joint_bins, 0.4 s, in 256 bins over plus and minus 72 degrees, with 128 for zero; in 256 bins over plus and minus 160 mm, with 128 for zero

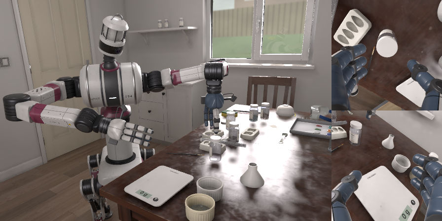R joints 113 26 84 95 -60 -14 29, 667 133 932, 21 92 -32, 91 -6 42, 86, tips 0 -53 145, 23 51 147, 0 51 147, -23 51 147. L joints 146 69 66 100 -78 -94 -159, 577 427 920, 0 0 -100, 99 -14 -1, 70, tips 0 45 145, 23 -42 147, 0 -42 147, -23 -42 147. Torso joints 84. Camera 1542 70 1284, -95 15 -27, 17 99 -4

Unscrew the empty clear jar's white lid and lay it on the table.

128 128 128 128 128 128 128 175 128 128 128 128 128 128 128 128 128 128 128 128 123 130 124 129 124 136 126 134 128 125 127 128 130 127 128 130 127 128 130 127 128
